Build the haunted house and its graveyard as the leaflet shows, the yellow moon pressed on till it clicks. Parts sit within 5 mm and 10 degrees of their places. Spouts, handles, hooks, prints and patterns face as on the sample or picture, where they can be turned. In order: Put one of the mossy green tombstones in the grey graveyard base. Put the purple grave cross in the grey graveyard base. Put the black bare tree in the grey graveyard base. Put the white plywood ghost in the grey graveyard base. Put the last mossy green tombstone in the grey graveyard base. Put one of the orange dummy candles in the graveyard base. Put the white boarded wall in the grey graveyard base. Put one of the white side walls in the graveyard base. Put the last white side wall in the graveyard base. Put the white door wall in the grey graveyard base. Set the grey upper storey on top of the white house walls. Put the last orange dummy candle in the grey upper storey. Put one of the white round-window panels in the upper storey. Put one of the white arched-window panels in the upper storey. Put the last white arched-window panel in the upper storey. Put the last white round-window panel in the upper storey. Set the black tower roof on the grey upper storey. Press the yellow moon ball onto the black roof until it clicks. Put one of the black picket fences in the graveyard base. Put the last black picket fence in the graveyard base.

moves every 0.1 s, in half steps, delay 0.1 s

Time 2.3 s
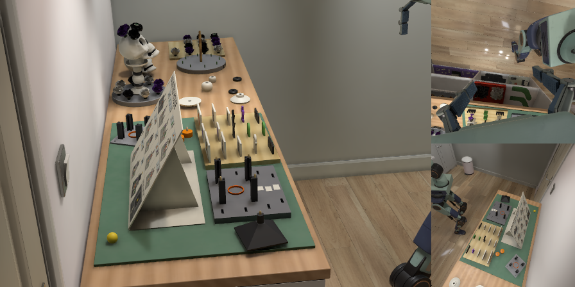C525 R654640719500600499547499412138e726572669

hold
B502498497
B509494491
B517487482
B526481473
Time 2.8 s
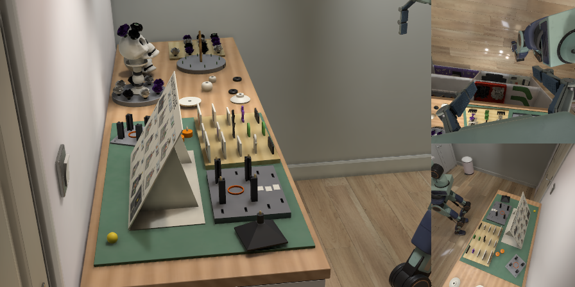C525 R652640720500600500545500411138e723572669

B533475465
B538470458
B542466454
B546464450
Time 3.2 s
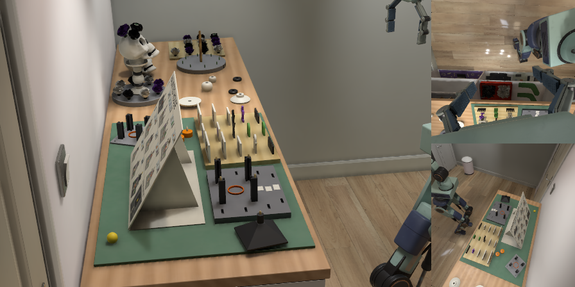C525 R641640729500600499534499406138e705572670

B547463449
B546463449
B545464450
B542467454
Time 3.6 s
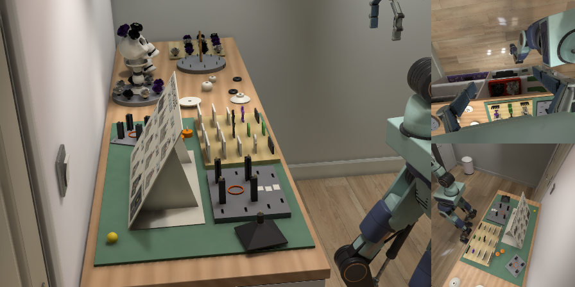C525 R627640743500600499517499401138e683572673

B537471460
B530476466
B524482473
B516488482
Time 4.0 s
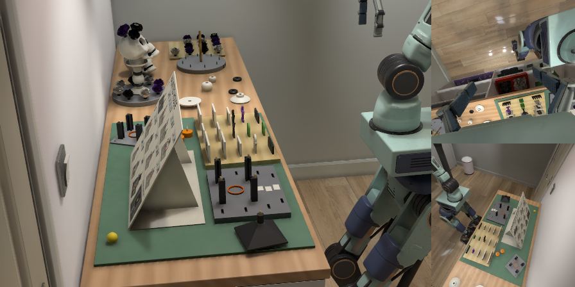C525 R621640752500600499507499400138e668572677

B508494492
hold
hold
hold
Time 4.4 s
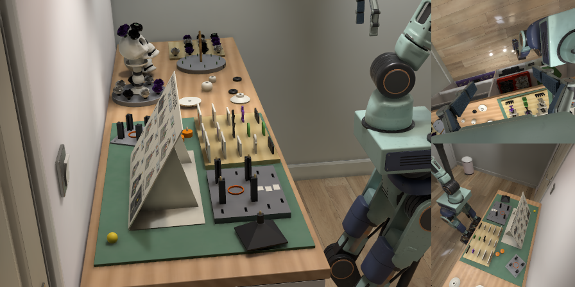C525 R621640753500600499507499400138e666572678

hold
R493492496500504500500
R483482489500510500500
R464478479499520501500
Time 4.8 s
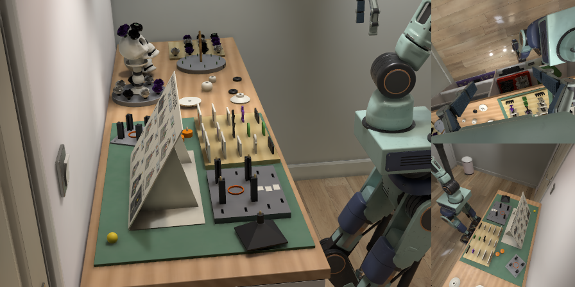C525 R619639751500600499503499400138e665572677

R444478471500528503460
R433480463500534503460
R427482458499536501460e476488491
R426486459497536503460e484492502
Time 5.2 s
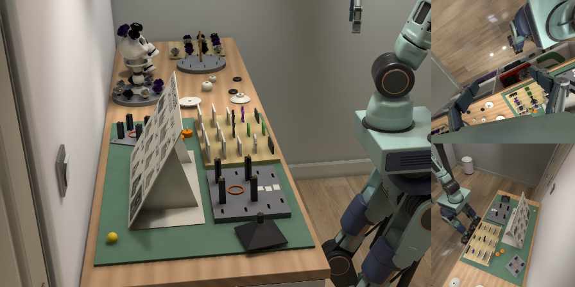C525 R605634744499600500479499402115e658568674

R426488459499538504460e490496510
R426488459499538504460e489496512
R426490459497536506460e486496514
R426490459496536504460e480492512
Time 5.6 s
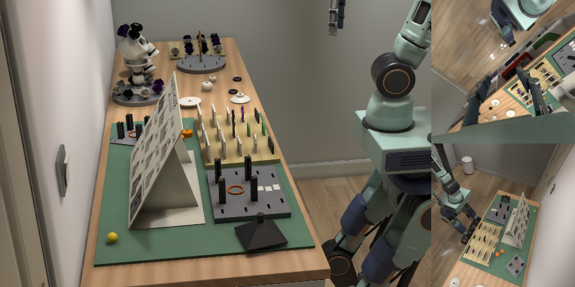C525 R589632735497600500453498412057e656567676

R427490458497538503465e475490509
R426492459497538503500e475492515
R426494459496538504500e475494517
R426494459496538504500e471492513
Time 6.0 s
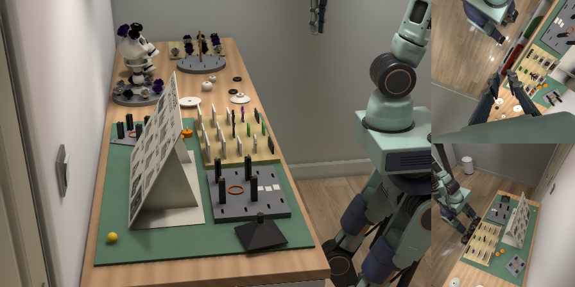C525 R571630726495600499427495431022e649565679

R424492458497536503500e469490515
R426494459497536503500e466492518
R426494459496538504500e464492515
R428496459496538504500e458490501
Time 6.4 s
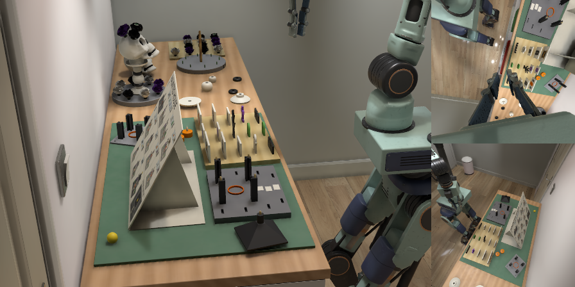C525 R557628718493600499413494451022e641563683

R427494458496538504500e449488484
R424496458496536504500e444488477
R424496458496536504500
R426498459496538504500
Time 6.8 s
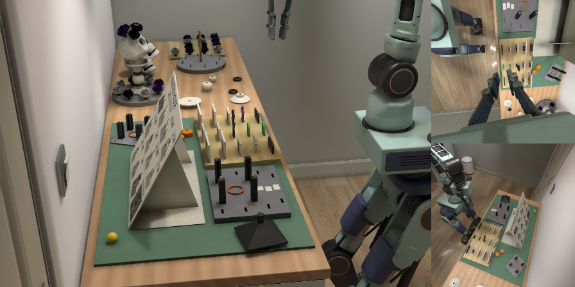C525 R538627708491600499402491481022e629561679

R427498460496538504500
R426496459496536504500
R426498456494536503500
R427498458494536503500
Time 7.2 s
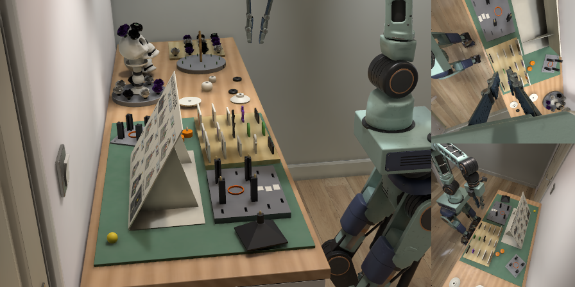C525 R522627699489599498401489509022e616560675

R426498459494536503500
R427500460496536504500
R426502459496538504500
R427500458494538503500
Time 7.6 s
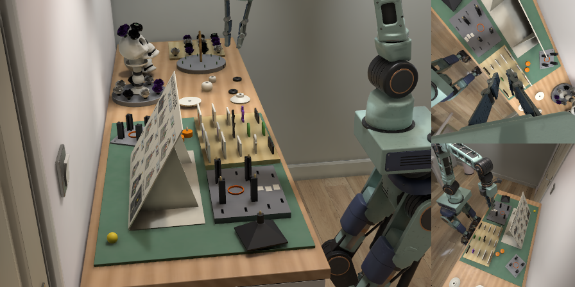C525 R506627690487599499408488537022e602562671

R426502456494536503500
R426504459494536503500
R426504459493536504500
R427506460493536504500
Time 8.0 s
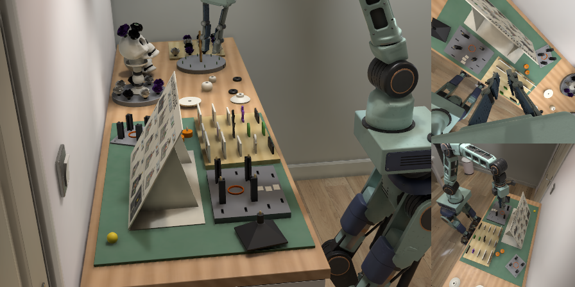C525 R492627682486599498419489558022e588566667

R427508460493536504500
R430512460494534503500
R439516466494532503500
R457516475496524504500
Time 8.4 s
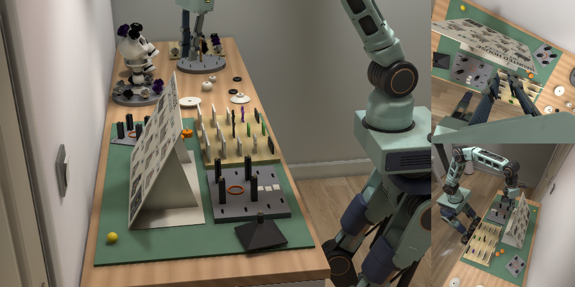C525 R475631673484599498439491579022e574573663

R477516486497514503500
R491508495
R496504499
hold
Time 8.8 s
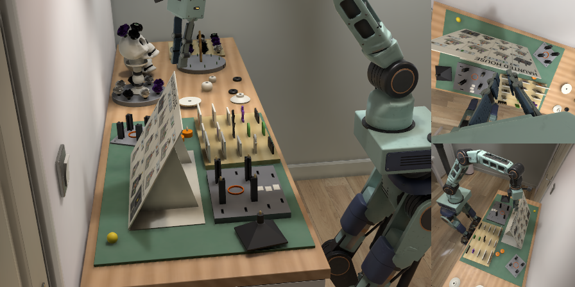C525 R473632672483599498442491581022e572575662

hold
R509494508500496500500
R517492519501490499500
R535508539504482499500
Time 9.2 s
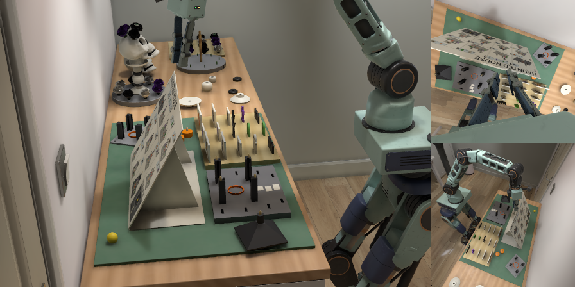C525 R476631675483599498438491578022e573574663

R549532556506474497500
R559550565506468494500
R561560570507464493500
R561564567506464494500
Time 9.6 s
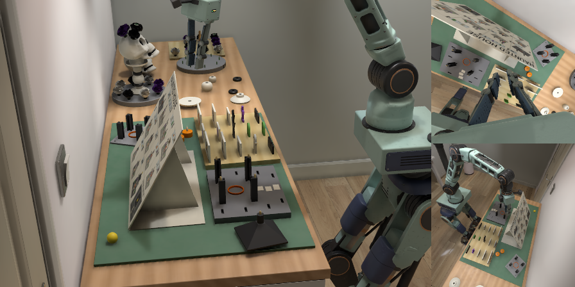C525 R489643689487599499420491560022e582569667

R561566567506466494500
R561568567506466494500
R556572565504466493500
R556572563504466493500
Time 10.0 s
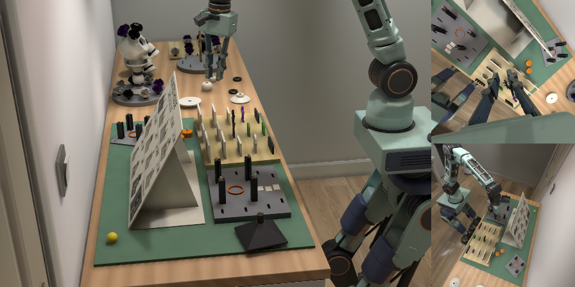C525 R500656701491600498409492540022e587567672

R556574563506466494500
R554574560506466494500
R554576560504466493500
R552580558503468494500
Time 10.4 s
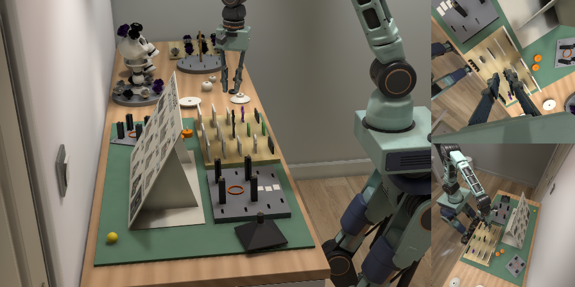C525 R512672714495600499401496516022e586567676

R551584557503468494500
R545584549503470494500
R535578539501474496500
R522560524501482496500
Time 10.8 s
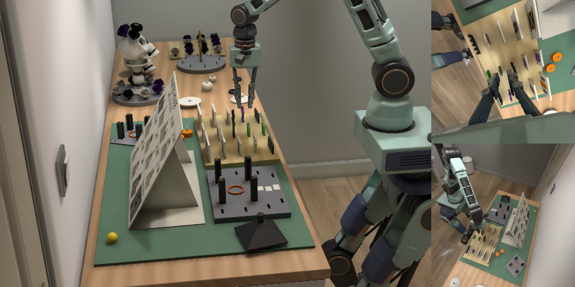C525 R523692726499600499400499492022e580570681

R512538511501490499500
R503518503
hold
hold
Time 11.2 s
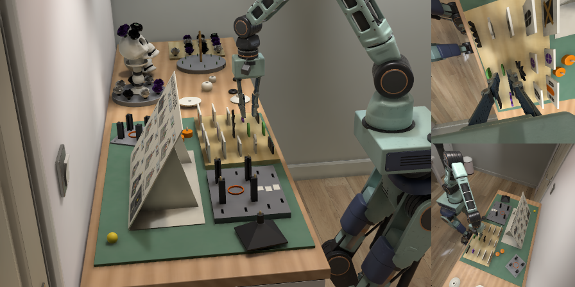C525 R523696726500600500401500489022e578572683

R500506500
R501516501
R500530503
R500538503
R499542501
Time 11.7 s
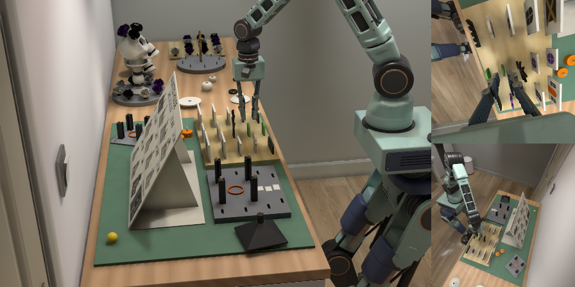C525 R523700727500600500401500489022e574574684

R499542501501500499500
R501532501
R500520500500500500478
R500510500
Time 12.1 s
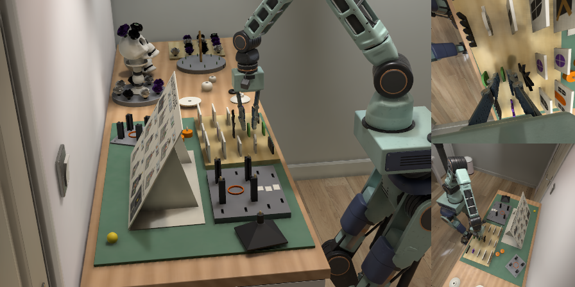C525 R524708727501600500401501489022e570577686

hold
R500502500
hold
hold
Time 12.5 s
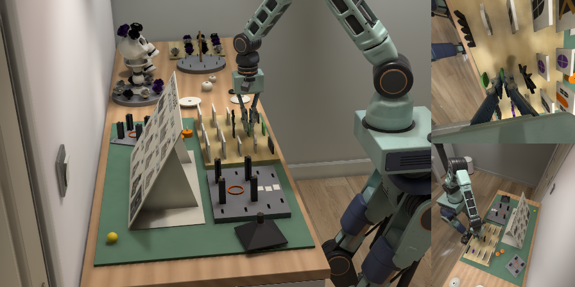C525 R523709727500600500401500489004e570577686

hold
hold
R500488500
R501474499
R504458490
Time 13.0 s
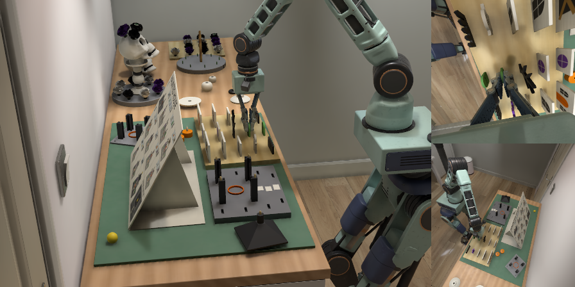C525 R523707727500600500401500489004e571576685

R509450479
R519450452
R527456423
R532466406
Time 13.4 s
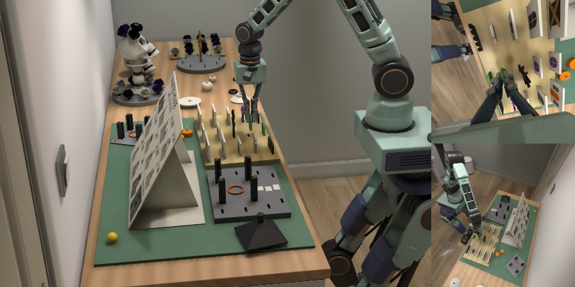C525 R526697720500600500401500489004e582569679

R532476400
R529482398499502499500
R525484396
R521488395497500500500
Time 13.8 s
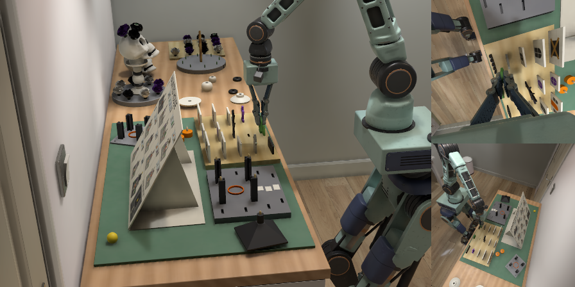C525 R533692698500600501401500490004e596564672

R518492395
R513494394
R509494392
R508496391499502499500
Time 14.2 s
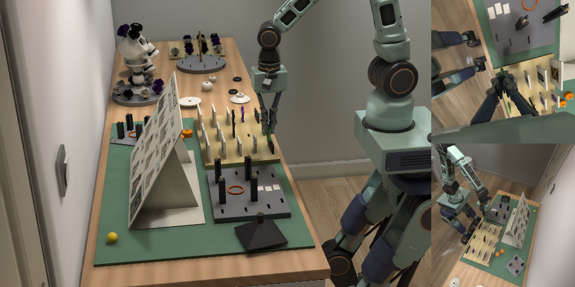C525 R536690675500600501401500490004e602562669

R504498392
R499502394
R495504393497500500500
R489506393
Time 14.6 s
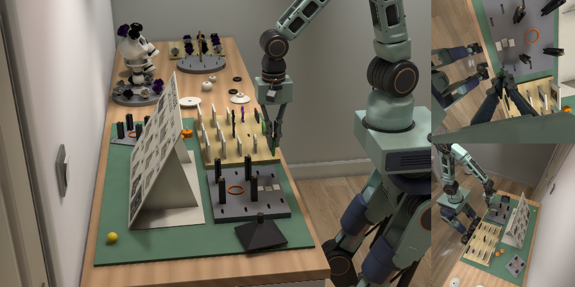C525 R536690651501600501400501490004e600563664

R488510394
R484514393
R482520394
R481528407
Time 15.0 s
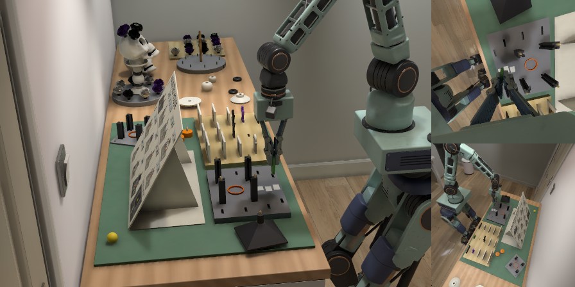C525 R533693625501600501400501491004e593566654

R481532421
R486532448
R492526476497502503500
R497514494
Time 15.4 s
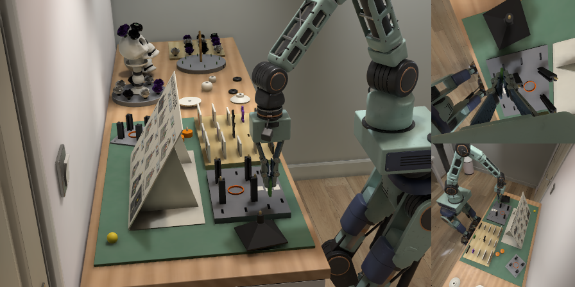C525 R530699614501600501400501491004e586571646

hold
hold
hold
R500504503
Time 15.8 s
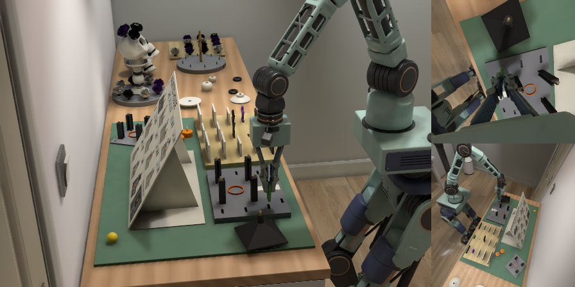C525 R530700613500600500400500491004e586571646

R500508503
R499510504500500497500
R499510504
R500510503
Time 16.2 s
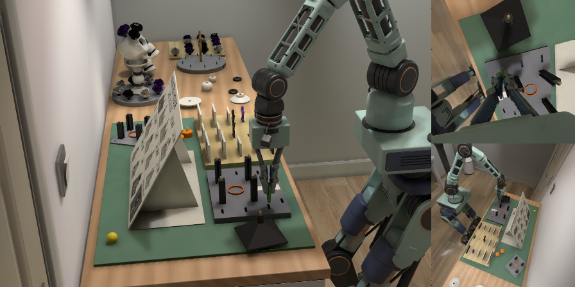C525 R530702614501600500400501491004e585572646

R500510503
R500510503
R500510503
R500510503499500499500
